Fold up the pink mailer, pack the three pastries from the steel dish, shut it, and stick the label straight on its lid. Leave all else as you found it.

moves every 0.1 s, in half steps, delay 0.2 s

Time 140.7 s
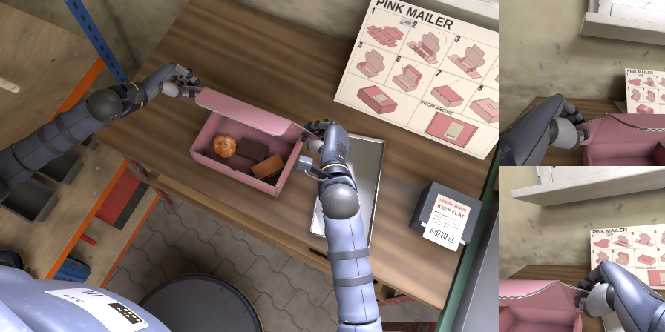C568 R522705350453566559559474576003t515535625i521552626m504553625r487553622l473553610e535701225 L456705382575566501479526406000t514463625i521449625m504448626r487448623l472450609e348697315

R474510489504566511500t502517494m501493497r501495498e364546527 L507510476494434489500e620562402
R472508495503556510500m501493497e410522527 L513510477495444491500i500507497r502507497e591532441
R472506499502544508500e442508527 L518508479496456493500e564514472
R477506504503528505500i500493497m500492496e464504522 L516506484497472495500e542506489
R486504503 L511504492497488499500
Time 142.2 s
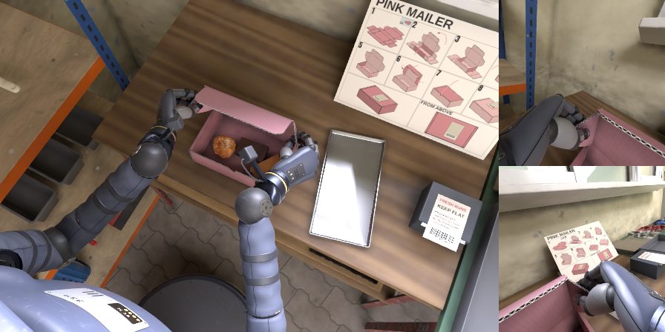C568 R515707346498559581597480516000t515539624i521554625m503552626r488551621l473550609e498718230 L458707374563559550549520415000t515461624i521446626m504448626r487450622l472451609e378718288

R480508497495442491500t500491500i501505499m500510499r500508500l499510500e609460465 L506506485503556510500t500508500i500495498m500489499r500493499l499487501
R477508499496444493500t500484501i501514499m500517499r500519500l499518501 L510506485503554510500t499517500i500487499m500487500r500483500l500482500
R474506503494450494500t500484500i501516498m501515498r500515500l499518501 L516504484502550508500t499522499i500485497m500485500r500480500l500480500
R474504507494456494500i501511498m501511500 L520504487501544506500t499520499i501491497m500487500
R476502511497462495500i502504498r500507500l501509499 L522500490500536504500t500507500r500492500l500492500
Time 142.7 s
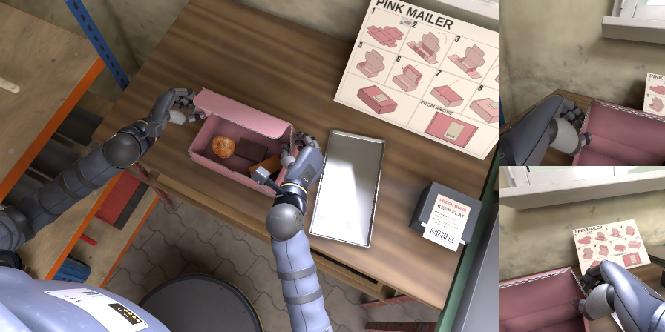C568 R511708344469562572579475556023t515530624i520571626m503565625r488562622l472561609e523709220 L458708369574564522507525403024t516472624i520428627m504438625r487440621l472437610e355709301

R496502497498470496500i502499500m500502501 L499500498502528504500t500497501i502501499
R528504476498476496500i501498500 L463502507502522504500t500493501i501503500
R552500467496476493500i500494502 L440500519502524508500i500504501
R571494475492470489500 L436494537503530514500t500497500i500504502
R574490494490468485500i499495501 L446488552504532516500e452360574
